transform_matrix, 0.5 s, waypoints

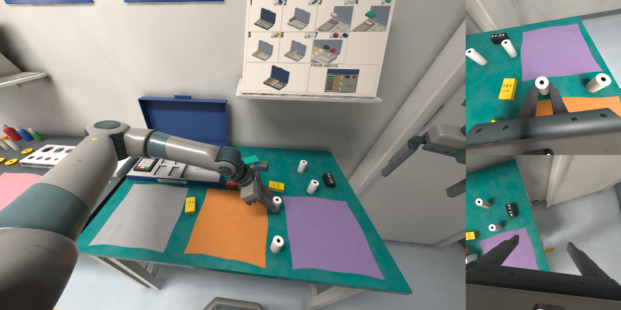R 479 -472 209, 15 -7 -99, -42 -91 0, 128. L 476 -107 36, 0 -64 -77, -100 0 0, 28. Base. Head 6 40. Camera 139 7 547, 76 8 -65, 11 -99 0
right matrix: 0.893 -0.423 0.151 0.479 -0.417 -0.906 -0.073 -0.472 0.168 0.003 -0.986 0.209; gripper: 0.128
left matrix: 0.001 -1.000 0.000 0.476 -0.768 -0.001 -0.640 -0.107 0.640 0.000 -0.768 0.036; gripper: 0.028
base: 0.000 0.000 0.000
head: 0.106 0.699

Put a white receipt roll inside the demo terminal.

right matrix: 0.893 -0.423 0.150 0.479 -0.417 -0.906 -0.074 -0.472 0.168 0.003 -0.986 0.209
left matrix: -0.001 -1.000 0.001 0.483 -0.790 0.000 -0.614 -0.090 0.614 -0.002 -0.790 0.094; gripper: 0.000
head: 0.105 0.697
